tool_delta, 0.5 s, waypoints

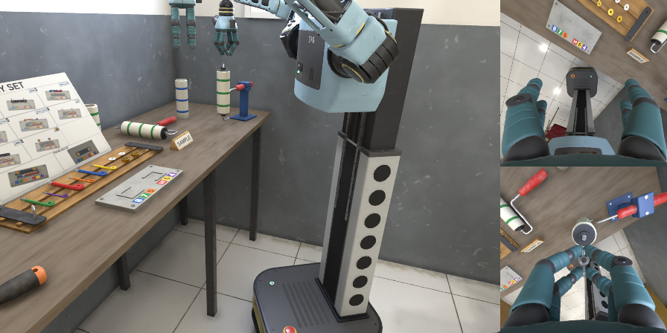R -94 138 1461, -1 100 0, 77 0 64, 0, tips 19 -7 131, 19 7 132, -19 8 130, -19 -7 131. L -169 66 940, 0 100 0, -20 0 98, 112, tips 19 66 131, 19 -66 131, -19 -66 131, -19 66 131. Base. Camera 1260, 1 40 91, 100 -3 0

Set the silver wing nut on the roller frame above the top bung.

R521502523498511500500t500513494i500479489m500482490r500516491 L500500500 B500500500
